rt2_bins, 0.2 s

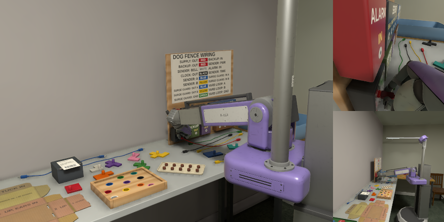R 724 -301 62, 52 -18 -84, -37 -93 -3, 0, tips 10 41 120, 16 62 122, 7 32 70, -7 29 64, -17 31 57. Base. Camera -370 1059 626, 64 -73 -22, -75 -66 -3

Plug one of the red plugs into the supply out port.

0 127 128 128 128 128 128 255 127 125 129 127 132 129 128 128 128 128 128 128 127 128 127 128 128 128
